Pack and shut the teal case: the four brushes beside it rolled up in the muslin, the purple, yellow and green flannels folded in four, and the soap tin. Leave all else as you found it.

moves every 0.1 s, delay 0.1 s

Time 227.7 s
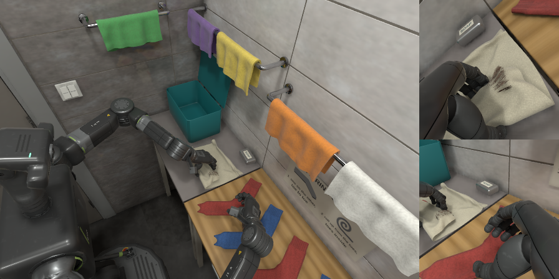C547 R522706360451573547560490579047t515516624i521578625m504578625r487578621l472580609e486693257 L494724410501600501410501456058t515490624i521416626m504418625r488419622l472421609e407666446

hold
Li500501500
hold
hold
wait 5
L499498500m500501500
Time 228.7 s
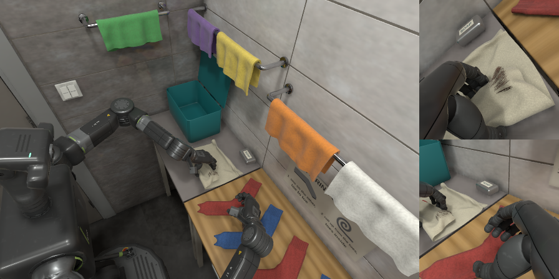C547 R522706360451573547560490579047t515516624i521578625m504578625r487578621l472580609e486693257 L494724410501600501410501456058t515490624i521416626m504418625r488419622l472421609e407666446

Lt500499500i501500500m500499500r500499500l500498501
L499497500t500504500i500496500m500495500r500493500l500491500
L500496500t500502500i500498500m500496500r500494500l500492500
L500493501499500500500t500507500i500493500m500492500r500490500l500490498
L499490502t500503500i500498500m500497500r500497500l501499500
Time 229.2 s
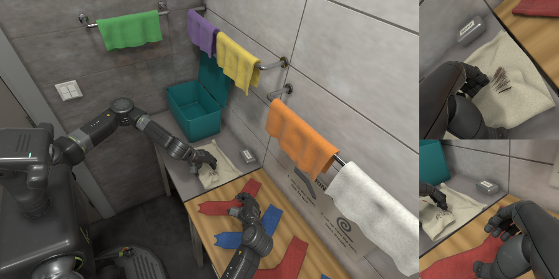C547 R522706360451573547560490579047t515516624i521578625m504578625r487578621l472580609e486693257 L494723411501600500410501456066t515493625i521412626m504413625r488412622l472411609e407665446

L497485504t500506500i500494500m500494500r500494500l501496499
L496481506t500503500i500498500m500497500r500498500l500498499
L494481511i500498500r500498500l500496499
L492485515t500498500i500502500m500502500r500502500l500501500
L490490520i500500499m500501500
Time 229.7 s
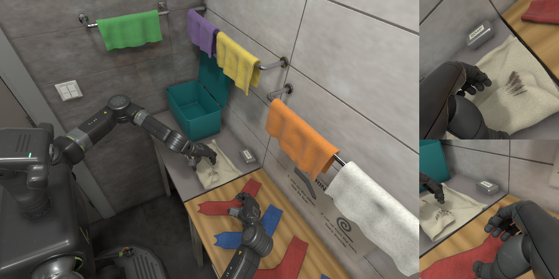C547 R522706360451573547560489579047t515516624i521578625m504578625r487578621l472580609e486693257 L492716415501600500410501456075t515498625i521408626m504408625r488408622l473409608e403662448

L488493524t500493500i500502500m500502500r500505500l499502501
L487496526t500497500i500503500m500504500e479496510
L487497526i500503500m500501500r500504500l499500500
L489497521t500494500i500505500m500503500
L491498515t500499500i500503500m500503500
